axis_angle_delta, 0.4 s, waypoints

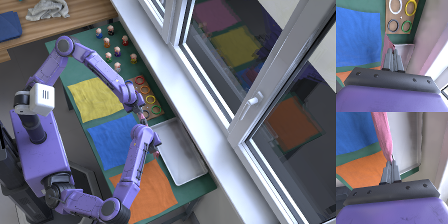R 515 -159 913, 35 0 -94, 94 -1 35, 2. L 519 52 913, 34 0 -94, 94 -1 34, 4. Base. Camera 167 -734 2410, 28 42 -86, 92 -38 11

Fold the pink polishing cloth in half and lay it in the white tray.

right position: 4.3 -5.6 -0.1; rotation: 0.00 -0.99 0.15 15.1; gripper: 0.0
left position: 3.2 -5.7 0.0; rotation: -0.02 -0.98 0.18 15.3; gripper: 0.3
base: 0.0 0.0 0.0
